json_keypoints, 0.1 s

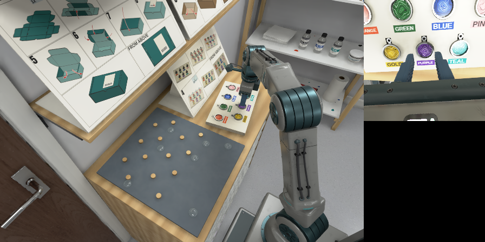R 413 -363 61, 1 0 -100, 21 -98 0, 37. Base. Camera 219 368 763, 38 -53 -76, -83 -56 -4
{"arm": {"points": [411.9, -362.6, 181.4, 407.0, -334.9, 61.4, 418.7, -390.3, 61.4]}, "base": [0.0, 0.0, 0.000]}

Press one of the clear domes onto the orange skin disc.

{"arm": {"points": [401.5, -306.1, 182.2, 396.3, -278.0, 62.2, 408.0, -333.4, 62.1]}, "base": [0.0, 0.1, 0.000]}
